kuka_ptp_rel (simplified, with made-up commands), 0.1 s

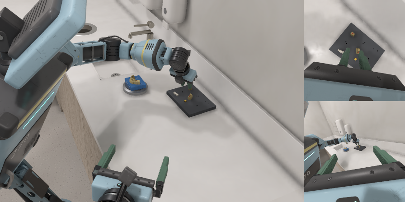R joints 76 38 -15 105 -59 72 -36, 489 -151 400, 3 100 -7, 100 -3 1, 110. L joints 66 67 -35 89 44 -91 -103, 516 612 95, 18 45 -88, 93 -38 0, 28. Torso joints 414. Base. Camera 604 -612 917, -16 78 -61, 97 23 5

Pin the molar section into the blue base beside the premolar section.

L: PTP_REL {A1 1.09, A2 -2.12, A3 -0.73, A4 -2.63, A5 -1.61, A6 0.19, A7 0.24}
